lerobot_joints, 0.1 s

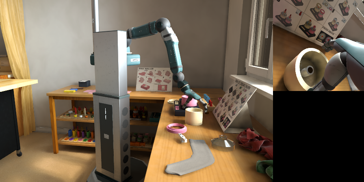R joints 89 69 97 -23 0, 86 -566 840, 0 0 -100, 2 -100 0, 96, tips 15 -28 114, 21 121 114, 4 122 115. Torso joints 815. Base. Camera -1209 -1070 1224, 78 59 -19, 60 -80 -1
{"j1.pos": 88.9, "j2.pos": 69.3, "j3.pos": 96.7, "j4.pos": -22.9, "j5.pos": 0.3, "grip.pos": 100, "thumb_x.pos": 14.6, "thumb_y.pos": -27.8, "thumb_z.pos": 113.7, "index_x.pos": 21.4, "index_y.pos": 121.2, "index_z.pos": 114.1, "middle_x.pos": 4.4, "middle_y.pos": 121.8, "middle_z.pos": 115.1, "t1.pos": 815.2, "forward.pos": 0.0, "left.pos": 0.0, "turn_left.pos": 0.0}

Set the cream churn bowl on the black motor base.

{"j1.pos": 88.9, "j2.pos": 71.0, "j3.pos": 95.7, "j4.pos": -23.6, "j5.pos": 0.2, "grip.pos": 100, "thumb_x.pos": 15.0, "thumb_y.pos": -28.0, "thumb_z.pos": 113.4, "index_x.pos": 21.3, "index_y.pos": 121.4, "index_z.pos": 114.1, "middle_x.pos": 4.4, "middle_y.pos": 121.9, "middle_z.pos": 115.4, "t1.pos": 815.2, "forward.pos": 0.0, "left.pos": 0.0, "turn_left.pos": 0.0}
